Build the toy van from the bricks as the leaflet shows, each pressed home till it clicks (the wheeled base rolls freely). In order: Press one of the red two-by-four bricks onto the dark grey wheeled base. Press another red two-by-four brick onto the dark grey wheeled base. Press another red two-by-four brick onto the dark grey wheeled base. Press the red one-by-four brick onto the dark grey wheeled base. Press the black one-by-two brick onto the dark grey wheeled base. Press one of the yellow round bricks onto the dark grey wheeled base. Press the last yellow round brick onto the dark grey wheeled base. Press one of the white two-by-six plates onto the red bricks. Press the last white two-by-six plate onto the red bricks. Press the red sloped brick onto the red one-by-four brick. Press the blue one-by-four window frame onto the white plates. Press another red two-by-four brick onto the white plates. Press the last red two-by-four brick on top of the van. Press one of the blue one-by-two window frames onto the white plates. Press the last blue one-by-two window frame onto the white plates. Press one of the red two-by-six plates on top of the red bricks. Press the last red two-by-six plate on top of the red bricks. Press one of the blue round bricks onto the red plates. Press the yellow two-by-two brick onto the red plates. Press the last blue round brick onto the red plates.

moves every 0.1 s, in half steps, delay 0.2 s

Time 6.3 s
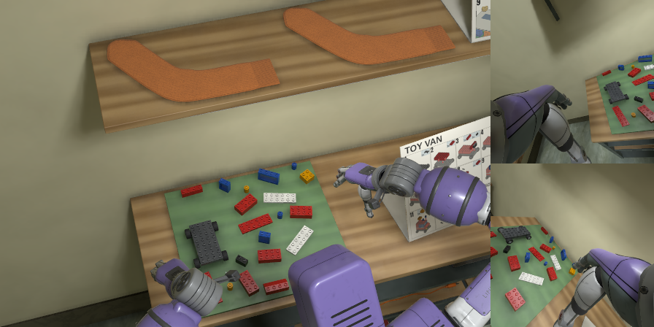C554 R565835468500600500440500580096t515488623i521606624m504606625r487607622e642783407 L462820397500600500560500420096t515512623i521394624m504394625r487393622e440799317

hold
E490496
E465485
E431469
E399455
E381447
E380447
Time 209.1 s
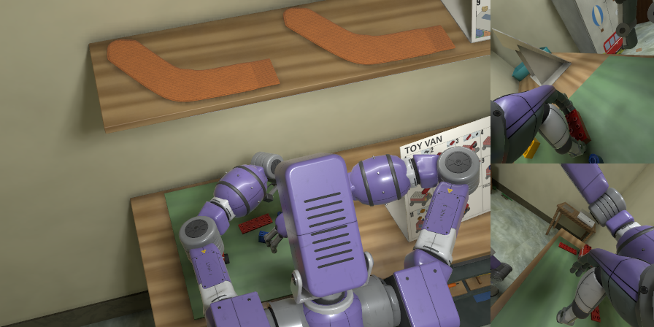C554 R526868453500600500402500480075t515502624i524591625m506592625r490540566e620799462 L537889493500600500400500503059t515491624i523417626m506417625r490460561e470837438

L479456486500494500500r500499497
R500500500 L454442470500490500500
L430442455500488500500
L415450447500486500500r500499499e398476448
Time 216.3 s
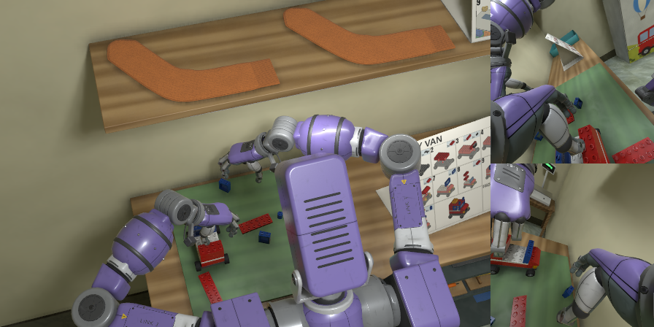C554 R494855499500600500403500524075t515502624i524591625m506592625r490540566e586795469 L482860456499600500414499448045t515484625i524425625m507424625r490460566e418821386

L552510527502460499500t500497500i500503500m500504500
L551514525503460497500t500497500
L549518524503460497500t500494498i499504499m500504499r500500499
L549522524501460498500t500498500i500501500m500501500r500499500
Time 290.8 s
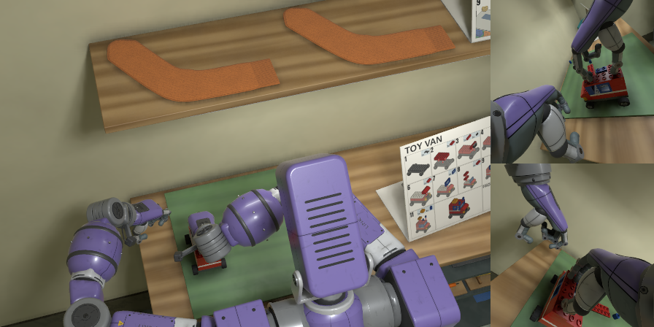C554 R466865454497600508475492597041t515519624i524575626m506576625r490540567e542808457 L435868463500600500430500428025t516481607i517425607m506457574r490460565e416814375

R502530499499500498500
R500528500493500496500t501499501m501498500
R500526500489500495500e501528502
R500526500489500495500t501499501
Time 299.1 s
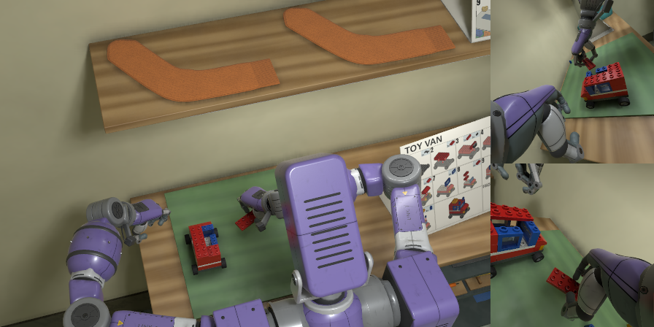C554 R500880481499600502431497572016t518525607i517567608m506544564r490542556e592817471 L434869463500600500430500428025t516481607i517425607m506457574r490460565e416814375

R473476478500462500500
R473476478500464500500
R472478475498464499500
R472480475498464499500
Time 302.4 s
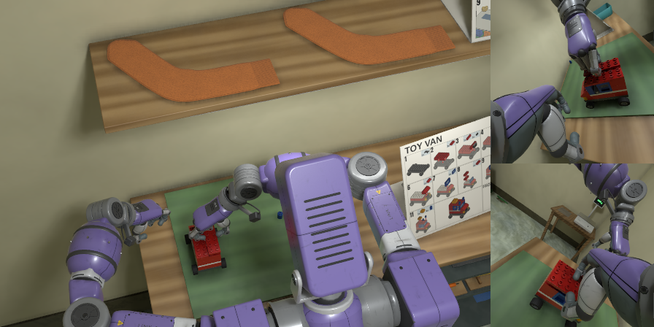C554 R473868458500600498403499474016t518525607i517567608m506545564r490543556e570815470 L434869463500600500430500428025t516481607i517425607m506457574r490460565e416814375

hold
hold
hold
hold
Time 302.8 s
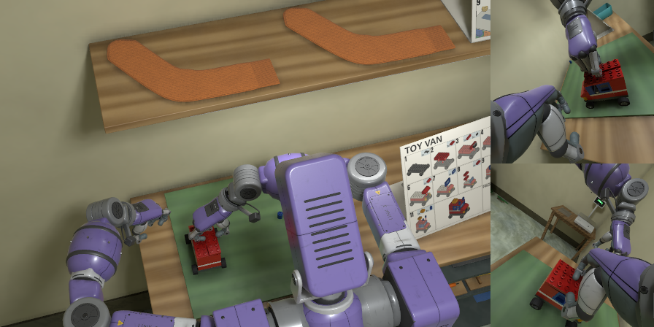C554 R473869458499600498403499474016t517525607i518566608m506545563r490543556e570815470 L434869463500600500430500428025t516481607i517425607m506457574r490460565e416814375

R500498500
R500494500
R502494501499504498500
R501498502496508493500
R499504502
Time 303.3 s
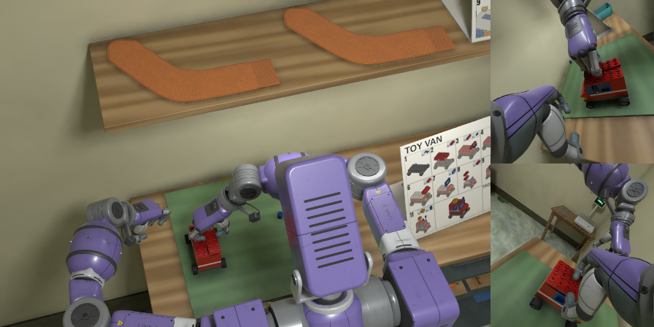C554 R473868458500600498403499475016t517525607i518566608m506545563r490543556e570814470 L434869463500600500430500428025t516481607i517425607m506457574r490460565e416814375

R498506499
hold
R500502500
hold
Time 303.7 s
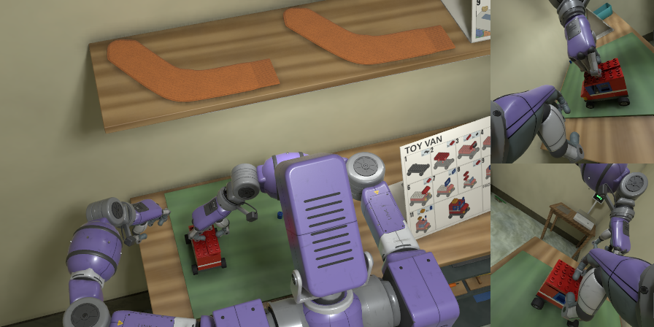C554 R473869458503600496403502477016t517525607i518566608m506545563r490543556e568814469 L434869463500600500430500428025t516481607i517425607m506457574r490460565e416814375

hold
hold
R500498500
R500494500
R500494500502502501500
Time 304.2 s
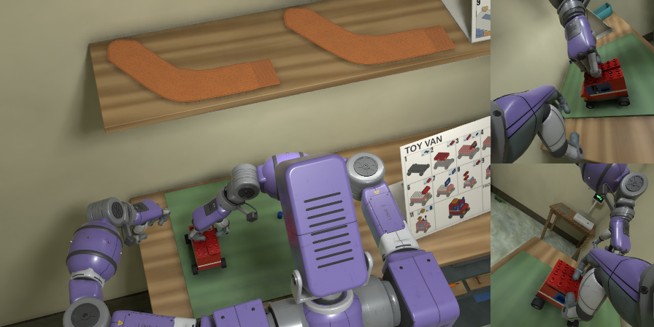C554 R473869458503600496403502477016t517525607i518566608m506545563r490543556e568814469 L434869463500600500430500428025t516481607i517425607m506457574r490460565e416814375

R501498498504502499500
R501504498
R499506498502500501500
hold
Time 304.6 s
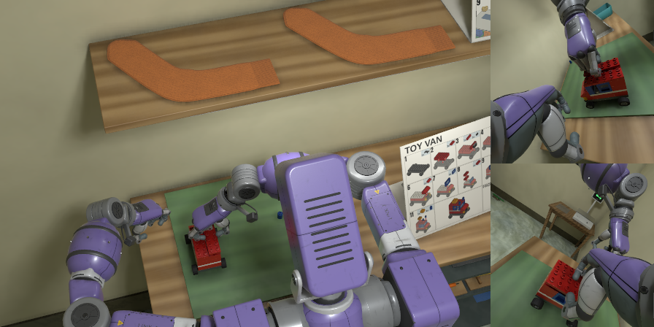C554 R473868458503600498402503478016t517525607i518566608m506545563r490543556e568813469 L434869463500600500430500428025t516481607i517425607m506457574r490460565e416814375

hold
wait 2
Lt500500501i499499503m500500501
Lt501504508i500493510m500499511
Lt503514515i502481516m499486534
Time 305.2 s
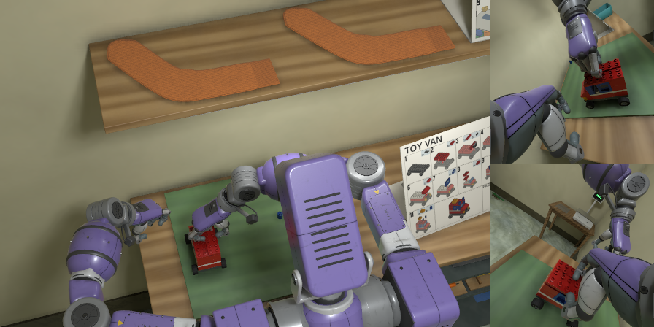C554 R473869458502600499402502478016t517525607i518566608m506545563r490543556e569814469 L434869463500600500430500428025t516481607i516424610m506457575r490460565e416814375

Lt499525515i505474513m499463546
Lt499526508m501443537
Lt498516501i505492501m501451516
Rt500506497i500493497 Lt499507499i503496499m501472502
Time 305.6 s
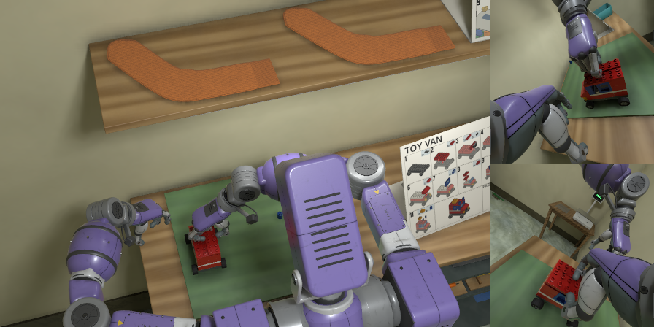C554 R473869458502600499402502478016t517525607i518566608m506545563r490543556e569814469 L434869463500600500430500428089t516508624i521397625m506412626r490460565e416814375

Lt499503499m500489499
hold
Lm500499500
hold
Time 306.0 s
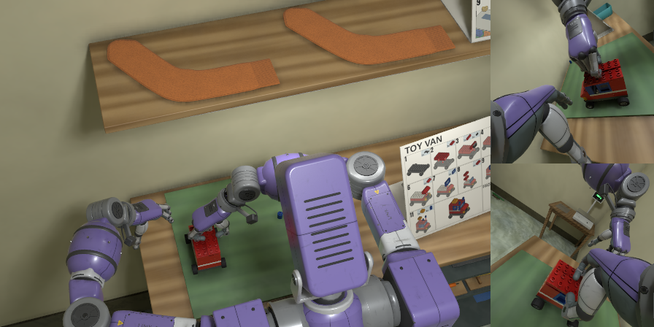C554 R473869458502600499402502478016t517525607i517566608m506545563r490543556e569814469 L434869463500600500430500428096t516513623i523394624m506394625r490460565e416814375

Ri501493497
Rt500502499i500497499
Rt500499500i500501500
hold
Rt500498500i500502500
Rt500497500i500503500
Rt499495500i499505500
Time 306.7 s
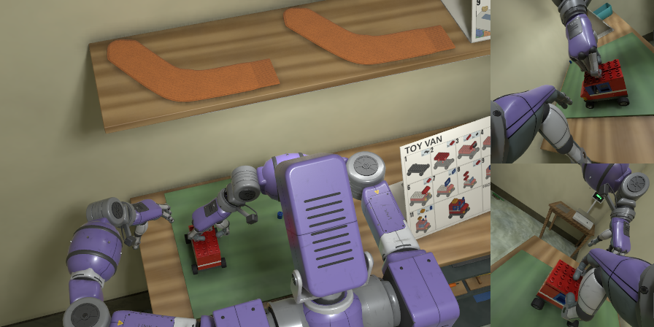C554 R473869458502600499402502478018t517523607i517568608m506545563r490543556e569814469 L434869463500600500430500428096t516513623i523394624m506394625r490460565e416814375

Ri499508500m500499505r500498504
Rt500498499i499508499m500498507r500499505
Rt500500499m500498507r500499505
Rm500500506r500499505 L500500500500498500500t499495501i501503501m500501500
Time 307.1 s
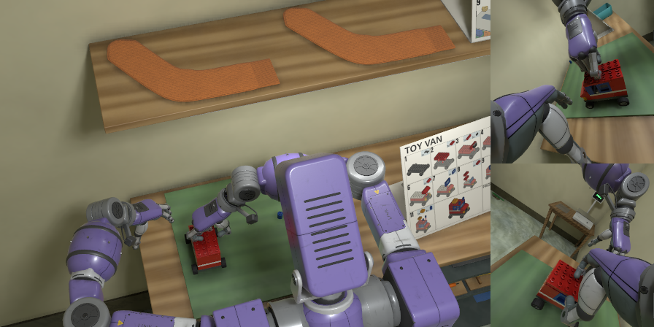C554 R473869458502600499402502478025t516519607i516575607m506544567r490542559e569814469 L434869463500600500430500428096t516513623i523394624m506394625r490460565e416814375

R499492502i500499501m500500504r500499505 L513498498502488501500t499488502i501511502m500507500
R499480502i500497501m500500503r500499504 L531492494502476499500t500483501i500516501m500512500
R504468507500504500500 L544488492502466499500t500486500i500513500m500512500
R513464520500510500500e516472502 L546486490502462499500t500489500i500510500m500512500
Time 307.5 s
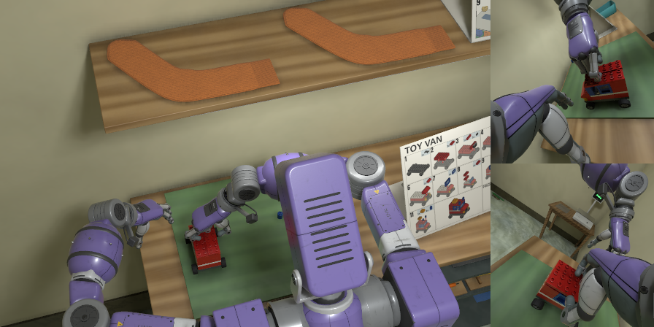C554 R473866458502600499402502478025t516519606i516575608m506543574r490541566e569813469 L438868462500600501439501421078t515498625i524408626m506403625r490460565e415814372

R525466544502518501500 L548486491502462499500t500489500i500511500m500512500
R537474569502524501500 L548484493503462497500t500491500i500512500m500512500
R544484585501528502500 L550484493503462497500i500510500m500512500
R546492592499530502500 L550484493502460499500t500497500i500505500m500505500
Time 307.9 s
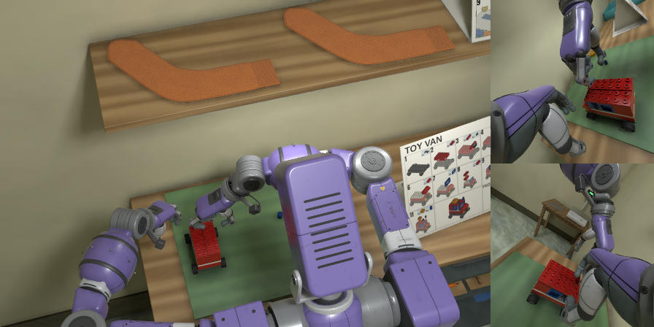C554 R477861466502600499401502489024t516519606i516574608m506543574r490540566e574808470 L447865461501600502459502409054t515487624i524420625m506416625r490460565e415813367

R549504591499530502500e545500504 L548484491502460499500t500497500m500505500e498490506
R548510588502528501500e541500501 L548486491502460499500t500497500i500501500e498488514
R546520586502526501500e535508502 L548486491502460499500t500499500i500502500m500501500
R542528580502524501500e527516501 L548486493502462499500t500492499i500505499m500504499r500499499
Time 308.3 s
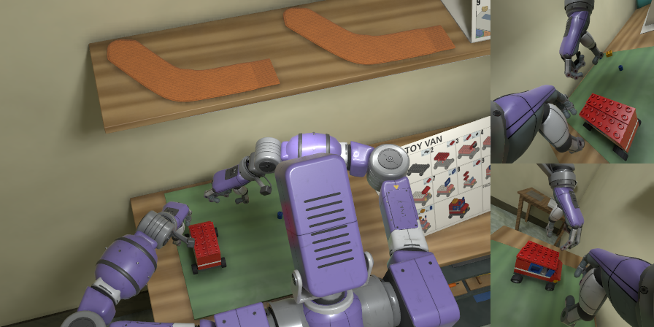C554 R488861487500600499401500512024t516519606i516574608m506543574r490540566e584808471 L458862459500600505489505401043t515483624i524425625m506424625r490460565e415812368

R534538564502518501500e518518501 L548486493502462499500t500499500i500501500m501500500r500500501
R521536541502512501500 L550486491504462499500i500498500m500501500r500500501
R511528520 L550496491504466501500
L548506493502476501500t500501500
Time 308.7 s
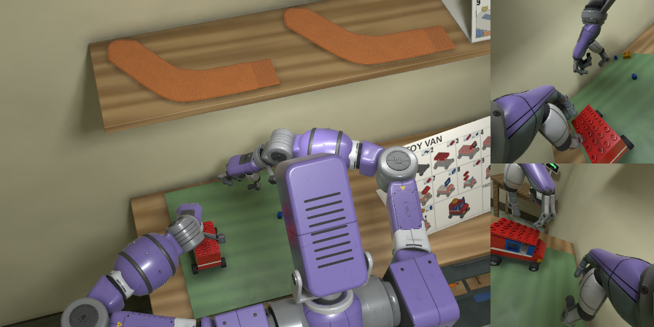C554 R494867498500600500403500523024t516519606i516574608m506543574r490540566e588811471 L467859457499600507513507401039t515480624i524427625m506425625r490460566e416810376

R500502500 L533508495500486500500
hold
L502500499
hold
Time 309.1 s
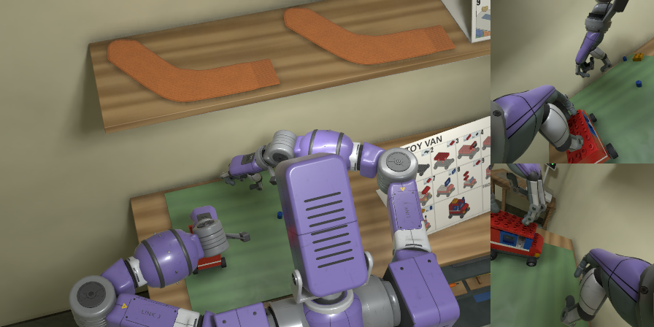C554 R494869499500600500403500524024t516519606i516574608m506543574r490540566e588812471 L473860456498600508525508403041t515481624i524425625m506426625r490460566e418809385

hold
L501508502
L501520502501498498500
L501524502
L502520501
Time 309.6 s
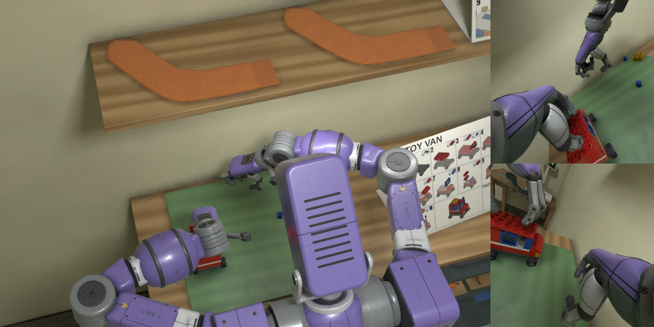C554 R494869499500600500403500524024t516519606i516574608m506543574r490540566e588812471 L474862457498600508525508403041t515481624i524425625m506426625r490460566e418810386

L499512502
L499508502
L498514501
L498522499m501500500
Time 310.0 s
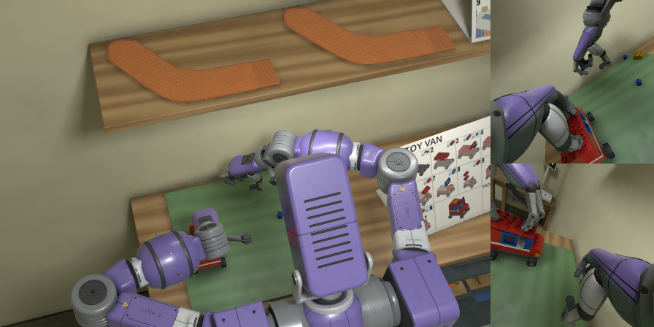C554 R494869499500600500403500524024t516519606i516574608m506543574r490540566e588812471 L474864457499600508525508404041t515481624i524425625m506425625r490460566e418811386

L499528498t501501501
R499502502 L499534498m501500501
L501530498t501502501e501506504
Lt501504501i500501500e501504504
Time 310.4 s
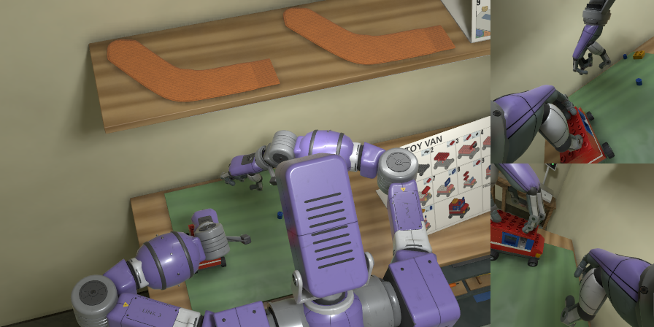C554 R494869498500600500403500524024t516519606i516574608m506543574r490540566e588812471 L474865457499600509525509404039t514479624i524424625m507425625r490460566e418812386

L499532496m500501501
Lt502505502
L499530498492500500500t502506502
L498528499488500499500t502507502
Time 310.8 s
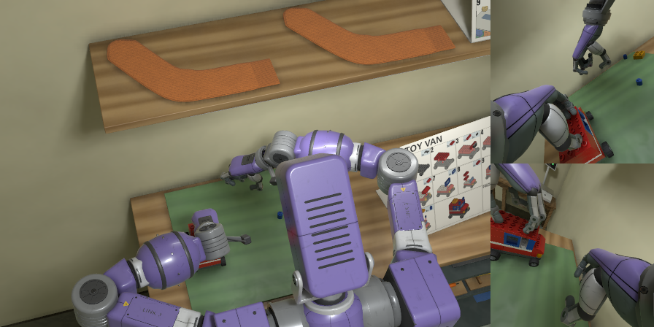C554 R495869498500600500403500524024t516519606i516574608m506543574r490540566e588812471 L474865457499600509525509404038t514478624i524425625m507424625r490460566e418811387

L498528499488500497500t502507501m500501501
L499528498490500497500
Lt503505500i500497501m500498502
Li500495501m500496502
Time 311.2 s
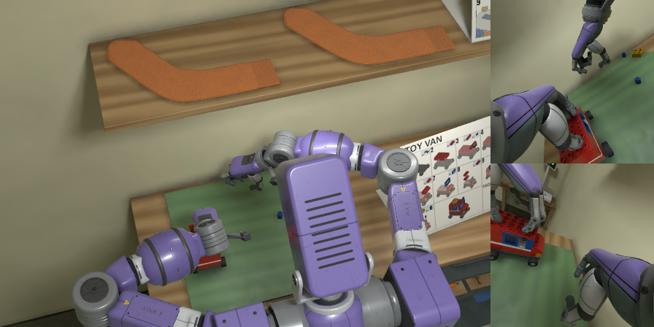C554 R495869499500600500403500524024t516519606i516574608m506543574r490540566e588812471 L474865458500600504525504403039t514482625i524428624m506428624r490460566e418810388

L500522494498500499500t503503500i500494502m500495503
L500514494502498501500m500494503
L500510494502498501500t503503501i501493502
L499506496502498501500m500494502
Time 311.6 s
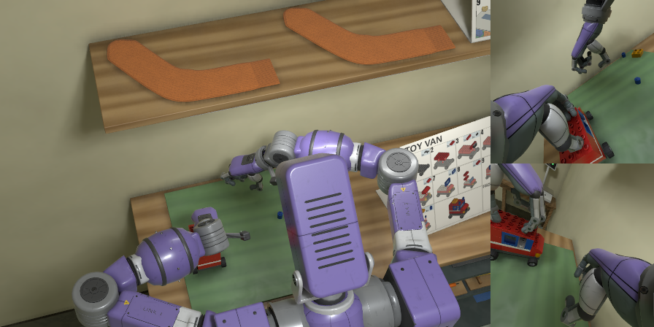C554 R495869499500600500403500524024t516519606i516574608m506543574r490540566e588812471 L474865458499600506524506403039t515482624i523428625m506428625r490460566e418811387

Li500499500
L501504498500500500500i500503499
L500500500t502501500
L500494500m500502499
